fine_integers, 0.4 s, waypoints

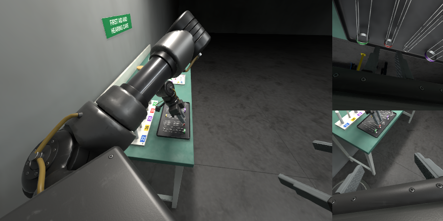R 414 -42 287, 34 72 -61, 94 -21 28, 110. L 533 371 55, 32 -36 -87, 75 67 0, 33. Camera 109 61 544, 53 56 -64, 72 -69 0
41359,-4176,28686,-18863,-17223,-11679,11000,53287,37073,5474,10871,24312,-2829,3296

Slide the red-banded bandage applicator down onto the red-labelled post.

41357,-4164,28696,-18864,-17224,-11678,11000,53317,37072,1968,10878,24314,-2825,3296
